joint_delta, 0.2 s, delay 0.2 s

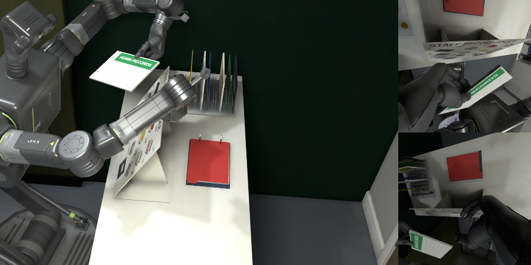R joints 111 11 -75 56 126 -97 88, 479 64 365, -68 64 -36, 47 1 -88, 35, tips 15 22 124, 24 72 125, 6 72 126, -10 40 66, -21 40 59. L joints 137 77 -109 100 149 -100 84, 324 275 342, -52 -84 -16, -32 2 95, 1, tips 14 -39 125, 23 -55 126, 6 -54 125, -10 -43 56, -22 -42 51. Torso joints 235. Base. Camera 795 -1130 1383, -12 72 -68, 97 24 9

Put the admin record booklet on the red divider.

R529514501659499539592501t500500500i500500500m500500500r500500500l500500499 L497479474535537528537499t502475489i498511496m499510496r500501500l501501501 T499 B500500500
